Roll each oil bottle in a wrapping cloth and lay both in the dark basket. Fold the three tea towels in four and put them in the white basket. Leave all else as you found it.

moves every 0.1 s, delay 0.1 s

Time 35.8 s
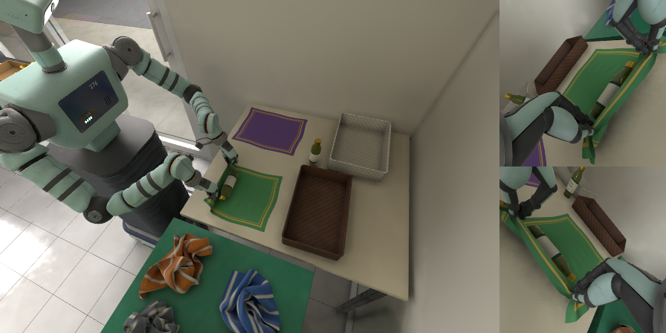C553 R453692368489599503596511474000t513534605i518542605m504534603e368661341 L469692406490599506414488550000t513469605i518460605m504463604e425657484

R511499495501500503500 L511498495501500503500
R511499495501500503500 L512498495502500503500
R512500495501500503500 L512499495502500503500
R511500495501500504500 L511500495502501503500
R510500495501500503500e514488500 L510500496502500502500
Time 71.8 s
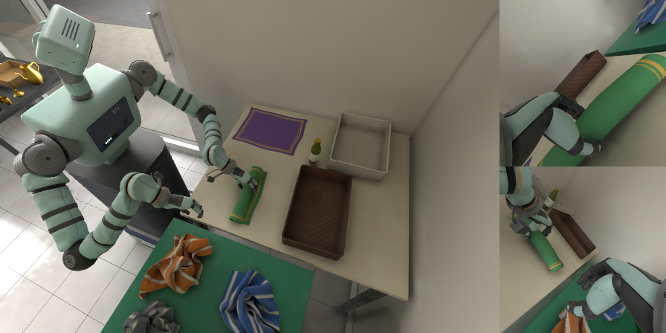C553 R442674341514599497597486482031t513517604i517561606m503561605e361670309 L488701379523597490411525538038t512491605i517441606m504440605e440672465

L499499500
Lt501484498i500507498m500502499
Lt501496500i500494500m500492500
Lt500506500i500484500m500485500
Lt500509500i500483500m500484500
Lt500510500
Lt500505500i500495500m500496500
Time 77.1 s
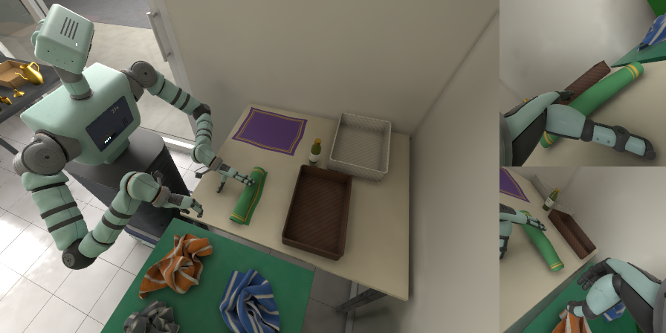C553 R442674342514599497597486482031t513517604i517561606m503561605e361670309 L475706385533589469414542529081t563525581i522382585m504377590e431681480

L500512498t502498500i501497497m500498498
L500509499t502498501i501497497m500499500
Lt503497501i500497497m500499500
L500504499t503496501i500498497m500499500
Lt502496501i500498497m500499499
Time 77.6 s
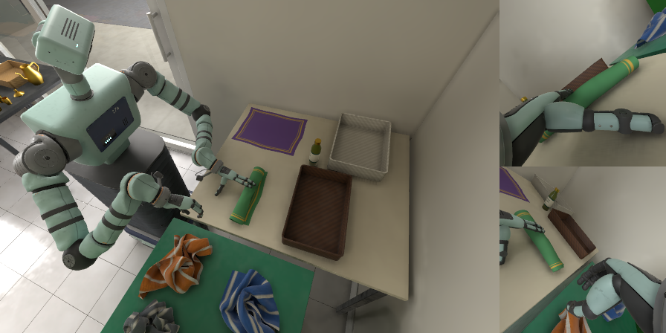C553 R442674342514599497597486482031t513517604i517561606m503561605e361670309 L475709385535589469415544529081t579521568i523379582m504373587e430682480

Lt502496501i500500499m500499499
Lt502496501i500501502
Lt502498499
Lt501501498i500501501
Lt501501498i500500499
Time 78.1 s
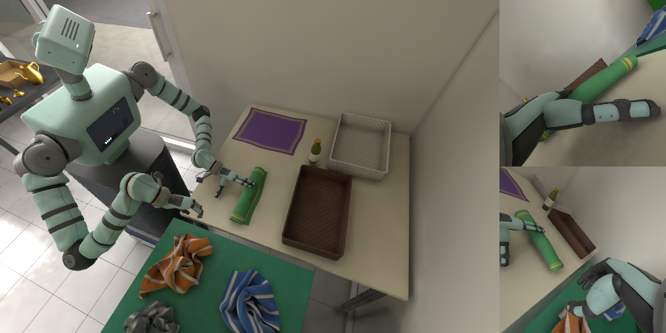C553 R442674341514599497597486482031t513517604i517561606m503561605e361670309 L476710385538588471416546529081t586515565i523379581m504371585e430682479

Lt502501495i500500499
Lt503501492i500501500
Lt503501491i500501501
Lt502500495
Li500501502
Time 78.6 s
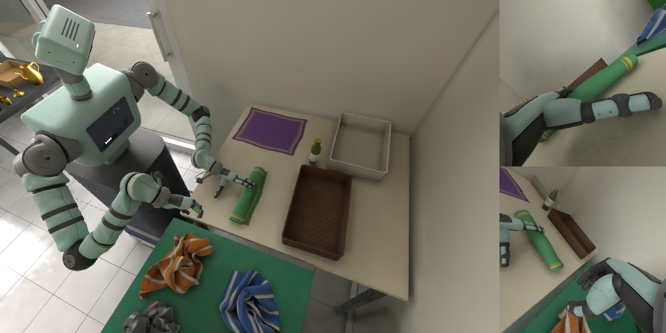C553 R442674341514599497597486482031t513517604i517561606m503561605e361670309 L476710385539587471416547529081t589515557i523379580m504371585e429682479

Lt502499499
Li500500501
Lt501499498
Lt502501493
Lt502501493i500500499
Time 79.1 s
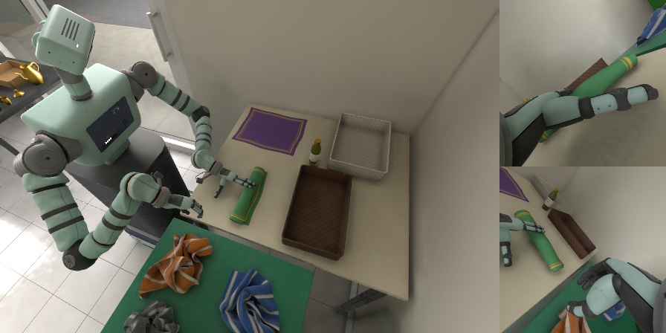C553 R442674341514599497597486482031t513517604i517561606m503561605e361670309 L476710385539587471417547529081t592511555i523379581m504371585e429682479

Lt502499497i500499499
Lt502499497i500500499
Lt502499496i500501501
Lt502500493
Lt502500492
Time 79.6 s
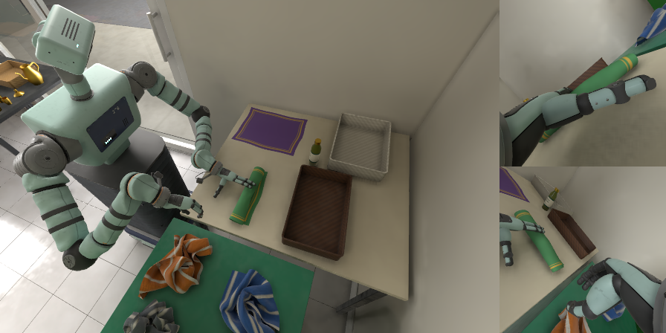C553 R442674341514599497597486482031t513517604i517561606m503561605e361670309 L476710385539587471417547529081t596507549i523379580m504371585e429682479

L503499499t502499493
L508500497
L512500496t501499497
L513500495t501499497
L513500495t501499497e509493492
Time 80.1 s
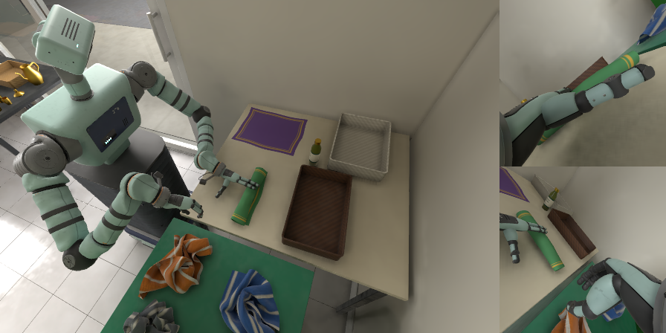C553 R442674341514599497597486482031t513517604i517561606m503561605e361670309 L480711383539587471417547529081t599506541i523379581m504371585e431681477

L512500495t501499497e509493492
L512500495t501498496e507494492
L512499496t501498495e506494492
L511499496t501498496e506495492
L510499496t501499498e506495492
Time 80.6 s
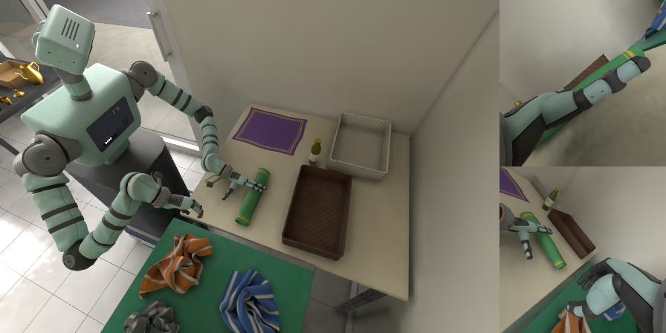C553 R442674341514599497597486482031t513517604i517561606m503561605e361670309 L487711380539588471416547529081t600504535i523379581m504371585e435678473

L510499496t501499498
L510499496t501499497
L510499496t501499494
L509500497t501499493
L509500497
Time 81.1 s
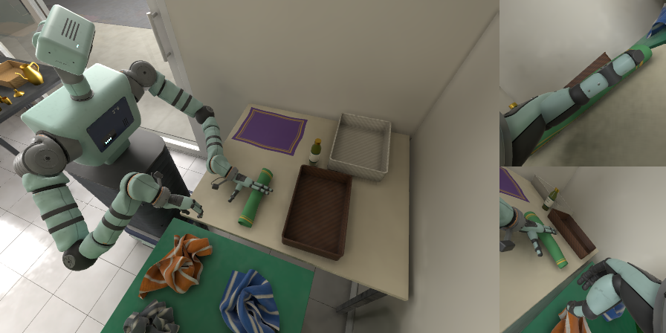C553 R442674341514599497597486482031t513517604i517561606m503561605e361670309 L493712378539587471417547529081t603498531i523379581m504371585e437676469

L509499497
L508499497
L508499497
L508499497
L507499497
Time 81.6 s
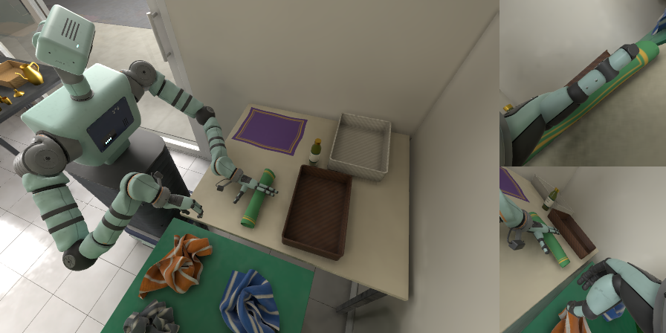C553 R442674341514599497597486482031t513517604i517561606m503561605e361670309 L498712375539588471417547529081t603496528i523379581m504371585e439674466

L507499498
L507499498
L507499497
L506499498
L504499499
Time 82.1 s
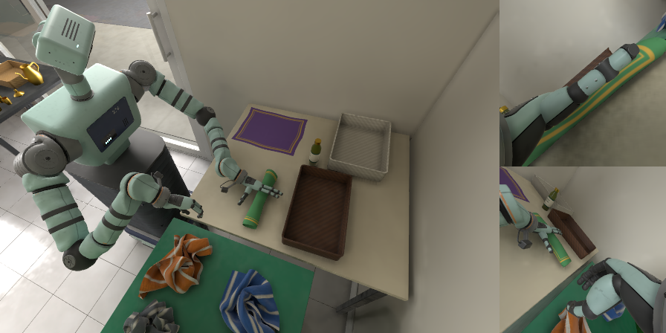C553 R442674341514599497597486482031t513517604i517561606m503561605e361670309 L502712374539588471416547529081t603496528i523379581m504371585e440672463

hold
hold
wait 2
L500498500
L500497500
L499495501
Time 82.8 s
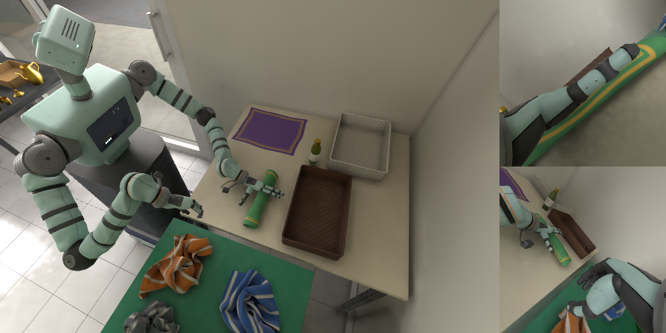C553 R442674341514599497597486482031t513517604i517561606m503561605e361670309 L503712373539588472416547529081t603497528i523379581m504371585e440672462

L499493501
L499492501e504495500
L499490501
L499488501
L499486500501500500500
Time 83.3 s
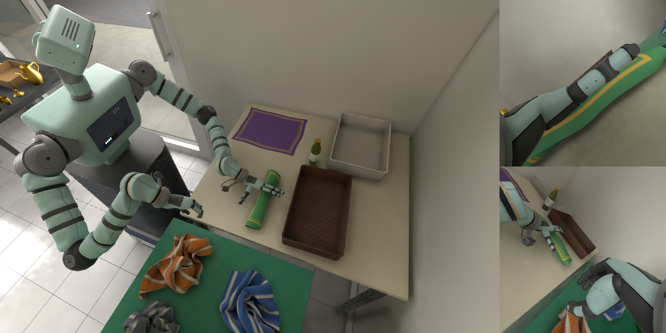C553 R442674341514599497597486482031t513517604i517561606m503561605e361670309 L503709373539587471416547529081t603497528i523379581m504371585e441670462

L499484500503500501500
L499483500504500503500
L498482500505501504500
L497480500506501504500
L497477500506500504500
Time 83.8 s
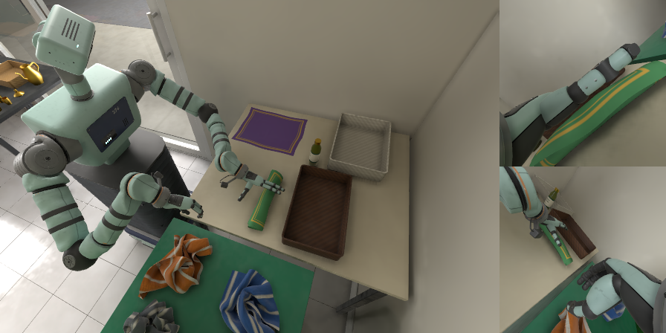C553 R442674341514599497597486482031t513517604i517561606m503561605e361670309 L503701373536590476415542532081t603497528i523379581m504371585e444667462

L496476500506500504500e509486495
L496475500506501503500e509485495
L496476501506501503500e507487494
L497484501
L498493500501500501500
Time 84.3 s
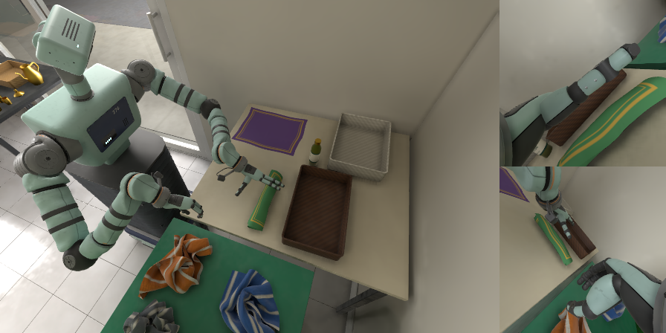C553 R442674341514599497597486482031t513517604i517561606m503561605e361670309 L501689373529595487413532537081t603497528i523379581m504371585e448660460

hold
L499499501
Lt496507513i498509510m500519514
Lt483515538i495532523m500533518
Lt462517557m500534516
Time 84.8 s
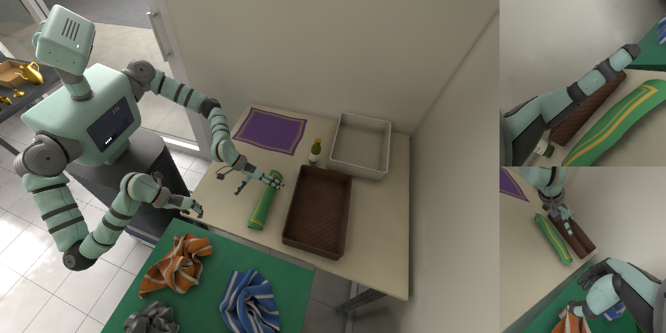C553 R442674341514599497597486482031t513517604i517561606m503561605e361670309 L501688373528595488413531537081t602499530i522381583m504375589e448660460

Lt438510557m500519506
Lt426499540m500510503
Li500502501
hold
hold
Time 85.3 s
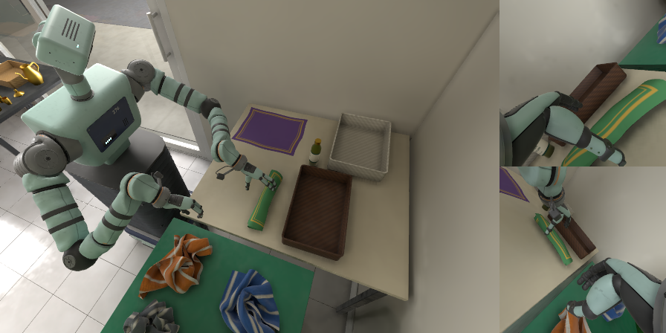C553 R442674341514599497597486482031t513517604i517561606m503561605e361670309 L501688373528595488413531537081t523513602i518411604m504409605e448660460

Lt496499500
L500499500t498497501i500506501m500503500
L505503499501499502500t499494501i500508501m500505500
L509507497502499505500t500492501
L510509497502500506500m499504500
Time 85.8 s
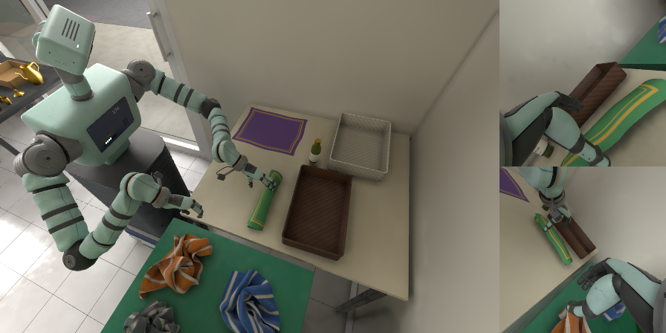C553 R442674341514599497597486482031t513517604i517561606m503561605e361670309 L502689373527596488412530537081t513508604i518416605m504413606e448659459

L509508497502500505500m499504500
L506508498502500505500t500498500i500501500m499500500
L504507499502500505500t499500500m500503500
L501507500
L500508501500500501500
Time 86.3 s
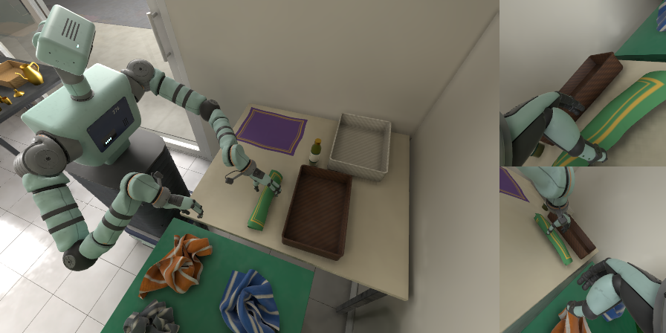C553 R442674341514599497597486482031t513517604i517561606m503561605e361670309 L506695371517598493409518538071t513502604i518420605m503417606e448656453

L499508502i500499500
L499508502
L499507501
L499506500
L499503501
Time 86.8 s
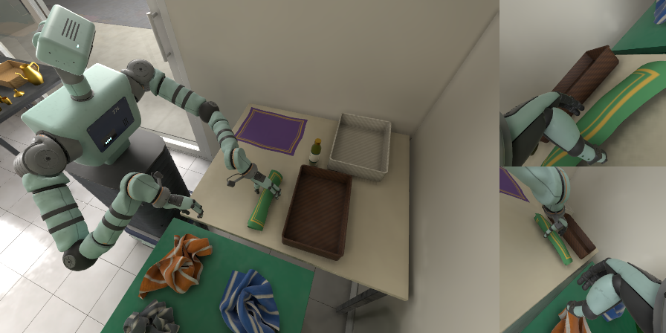C553 R442674341514599497597486482031t513517604i517561606m503561605e361670309 L506700371516598493409517538071t512502604i518419605m503419605e447658452

L499500501
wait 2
Lt501497500i500503500m500502500
Lt501495500i500506500m500505500
Lt500495500
Lt500495500i500506500m500505500
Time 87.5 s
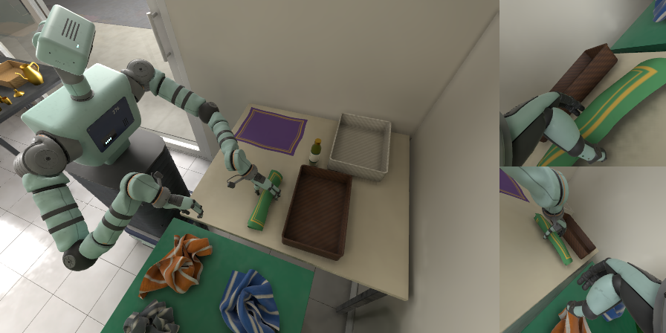C553 R442674341514599497597486482031t513517604i517561606m503561605e361670309 L506701371516598493409517538066t513500604i518422605m503421605e447658452

Lt500495500i500506500m500505500
Lt500495500i500506500m500505500
Lt500495500i500505500m500505500
Lt500495500i500505500m500505500
Lt500495500i500505500m500505500
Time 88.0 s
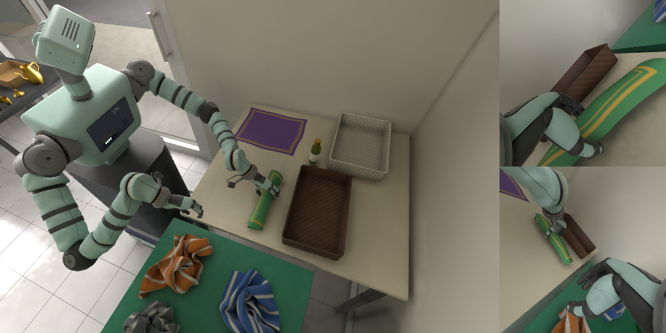C553 R442674341514599497597486482031t513517604i517561606m503561605e361670309 L506701371516598493409517538051t513493604i518431605m503429606e447658452

Lt500496500i500505500m500505500
Lt500496500i500505500m500505500
Lt500496500i500505500m500506500
Li500505500m500506500
Lt500495500i500505500m500506500
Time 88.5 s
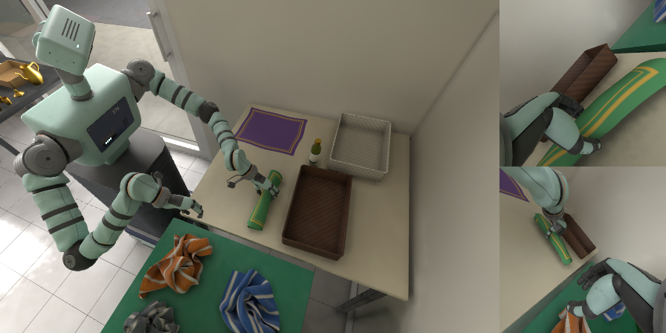C553 R442674341514599497597486482031t513517604i517561606m503561605e361670309 L506701371516598493409518538041t513489605i518436605m503436606e447658452

Lt500499500i500506500m500507499
Lt500499500m500502499
Lt500499500i500507500
Li500507499
Lt500495500i500505499m500503500
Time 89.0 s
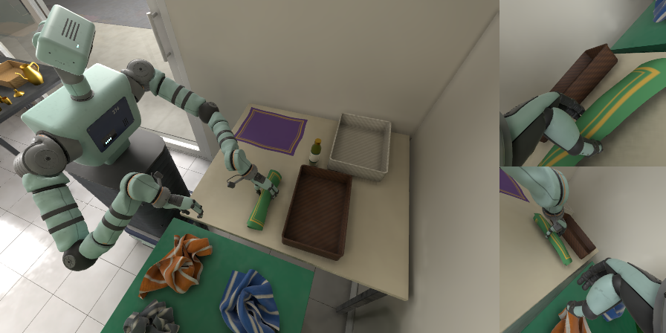C553 R442674341514599497597486482031t513517604i517561606m503561605e361670309 L506701371516598493409518538041t513492605i518439606m503438606e447658452

Lt501486499i499509498m500505499
Lt501478497i499514496m500507498
Lt502476496i499515496m500508498
hold
Li500516496
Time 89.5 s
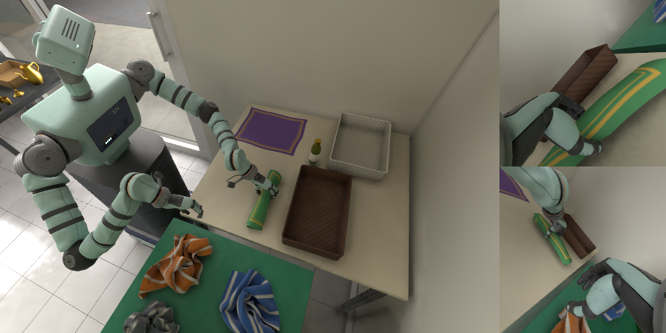C553 R442674341514599497597486482031t513517604i517561606m503561605e361670309 L506701371516598493409518538040t513492605i517440606m503439605e447658452

Lt501476496
hold
hold
L499492501m501509497
L498485501
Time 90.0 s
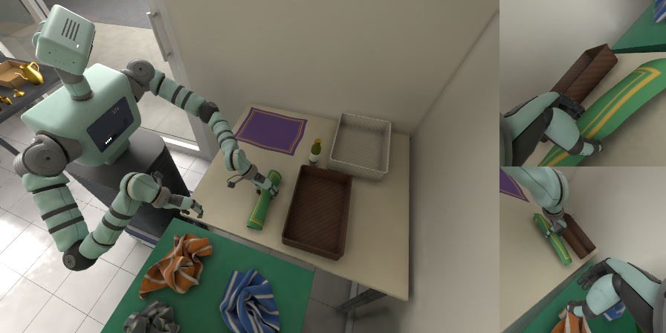C553 R442674341514599497597486482031t513517604i517561606m503561605e361670309 L506701371516598493409517538040t513491605i518440606m503439606e447658452

L498481501
L498479502
L499480505500497498500e504493501
L500481508500493497500
L502482512499492497500
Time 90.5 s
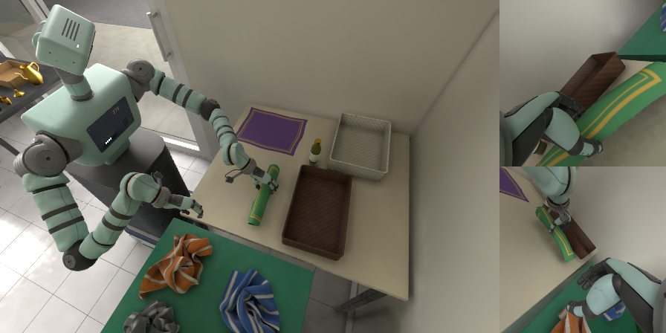C553 R442674341514599497597486482031t513517604i517561606m503561605e361670309 L506692372518598494408519535040t513492605i518440606m504439606e449656453

L504483518499493497500
L505483524499493496500
L506482529499492496500
L508482533500492496500
L510483537500493497500e504498524
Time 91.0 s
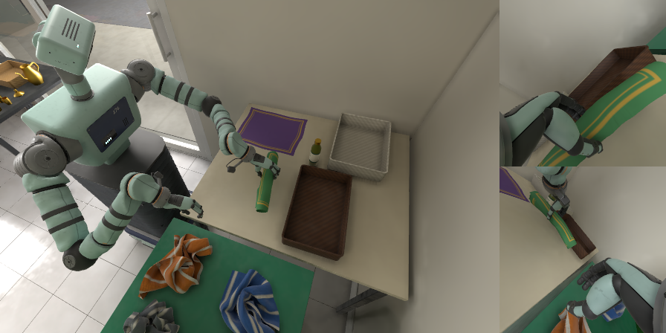C553 R442674341514599497597486482031t513517604i517561606m503561605e361670309 L509683384525597495406526521040t513492605i518440606m504439605e450657461

L511484540499493497500e504497528
L510485540499493496500e502498526
L506490526500495498500
hold
hold
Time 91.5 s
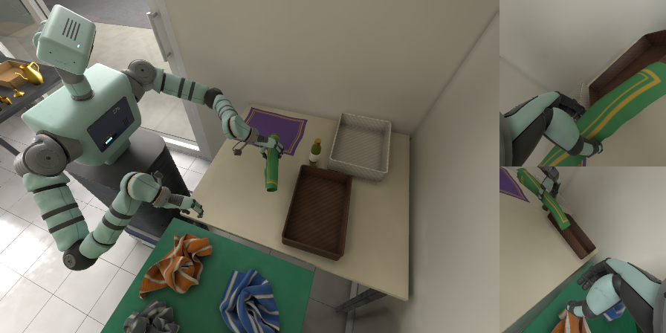C553 R442674342514599497597486482031t513517604i517561606m503561605e361670308 L515677402531595497405531510040t512492605i518440606m504439605e451656474

hold
L499497500
hold
hold
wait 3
L498496500
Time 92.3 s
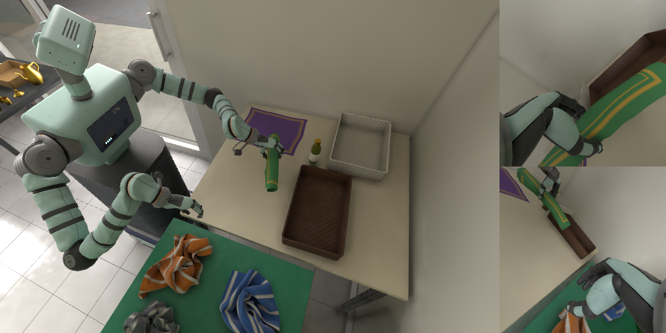C553 R442674342514599497597486482031t513517604i517561606m503561605e361670309 L515677401530595497405531510040t512492605i518440606m504439605e451656474

R499497501
Re507503497 L499496501e504505499
R499497501e512507495 L499496501e507511499
Re515510493 Le509516498
Re516509492 Le510517497
